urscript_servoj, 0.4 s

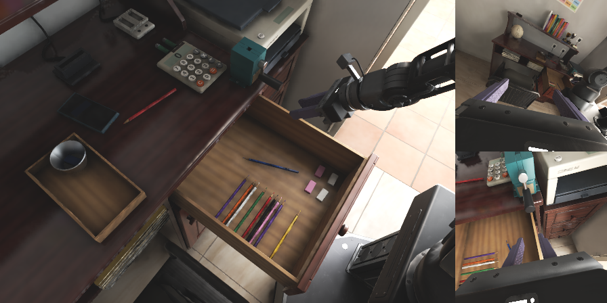R joints 22 -40 -114 131 99 13 21, -202 -547 167, 1 -61 -80, -100 -1 0, 36. L joints 57 38 65 99 12 69 98, 476 76 432, -13 -90 -42, -97 3 23, 110. Torso joints 535. Camera 305 -449 792, -41 -24 -88, -59 81 5
servoj([0.3780, -0.7060, -1.9904, 2.2913, 1.7303, 0.2235, 0.3631]) # right
rq_move(171) # right
servoj([0.9960, 0.6684, 1.1416, 1.7236, 0.2017, 1.2039, 1.7083]) # left
rq_move(0) # left
set_torso([0.535])

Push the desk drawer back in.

servoj([0.3212, -0.8085, -2.1663, 2.2886, 1.8816, 0.3002, 0.0655]) # right
servoj([0.9967, 0.6666, 1.1429, 1.7239, 0.2027, 1.2037, 1.7092]) # left
set_torso([0.534])
